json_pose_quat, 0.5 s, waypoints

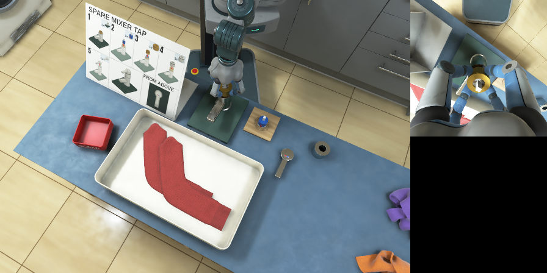R 476 -52 139, 0 0 -100, 65 76 1, 41, tips 0 -30 156, 30 0 157, 0 31 157, -30 0 157. Base. Camera 1047 -143 1057, -39 1 -92, 4 100 0
{"arm": {"position": [0.476, -0.052, 0.139], "rotation": [0.001, 0.347, 0.938, 0.003], "gripper": 0.041, "thumb": [0.000, -0.030, 0.156], "index": [0.030, 0.000, 0.157], "middle": [0.000, 0.031, 0.157], "ring": [-0.030, 0.000, 0.157]}, "base": [0.000, 0.000, 0.000]}

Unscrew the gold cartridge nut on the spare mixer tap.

{"arm": {"position": [0.476, -0.051, 0.140], "rotation": [0.001, -0.206, 0.979, -0.001], "gripper": 0.027, "thumb": [0.000, -0.002, 0.142], "index": [-0.009, 0.000, 0.132], "middle": [0.000, -0.010, 0.132], "ring": [0.008, 0.000, 0.133]}}
